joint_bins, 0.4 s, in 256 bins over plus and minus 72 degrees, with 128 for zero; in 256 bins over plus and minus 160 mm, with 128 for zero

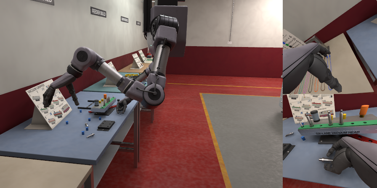R joints -30 44 76 118 -26 -28, 251 -458 13, 15 64 -76, 90 -40 -16, 12, tips 15 27 125, 22 66 126, 5 44 74, -11 40 66, -27 38 59. L joints 10 30 120 26 -90 14, 498 375 336, 0 0 -100, -100 0 0, 96, tips 15 12 123, 26 -105 124, 5 -106 125, -16 -106 122, -40 -102 103. Torso joints 689. Base. Camera 260 1352 615, -9 -97 -24, -100 9 1

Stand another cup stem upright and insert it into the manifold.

129 127 127 127 128 128 15 128 132 128 128 123 128 128 128 128 128 128 128 128 128 128 128 128 128 128 128 128 255 128 128 128 128 128 128 128 128 128 128 128 128 128 128 128 128 128 128 128
